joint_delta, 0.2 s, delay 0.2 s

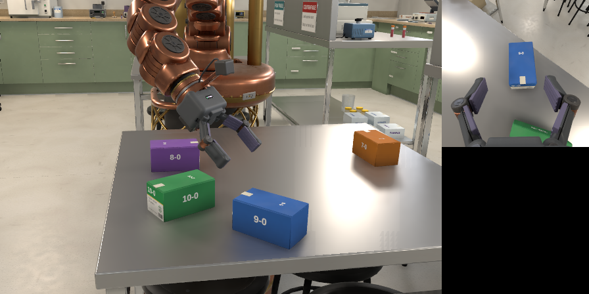R joints 9 23 7 12 52 18 84, 837 -42 122, 52 55 -65, 71 -70 -3, 86. Torso joints 583. Camera 1563 -190 376, -94 15 -31, 15 99 1

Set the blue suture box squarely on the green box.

R490533474453474507612500
